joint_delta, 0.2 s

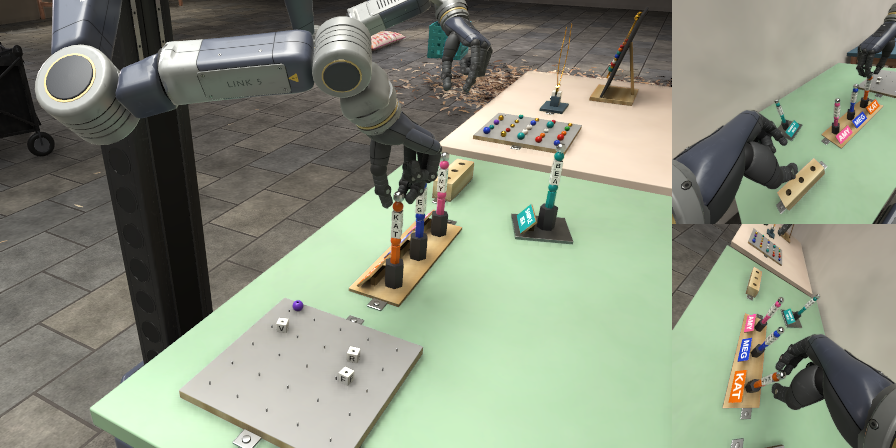R joints 41 48 -69 78 70 -70 -46, 521 -116 146, 0 -1 -100, 36 93 -1, 20, tips 15 29 124, 24 64 125, 6 65 126, -10 41 65, -22 39 59. L joints 68 24 -35 95 62 -92 -31, 451 301 205, 1 -41 -91, -93 33 -15, 18, tips 15 -23 124, 15 -71 126, 6 -43 74, -10 -40 66, -21 -39 59. Torso joints 704. Base. Camera 824 -792 487, -45 76 -47, 86 51 0

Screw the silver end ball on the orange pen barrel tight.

R419565526364631400235499t500500500i500499500m500500500r500499500l501500501 L500500500500500499500499t500500500i500501499m500500500r500500500l500500500 B500500500
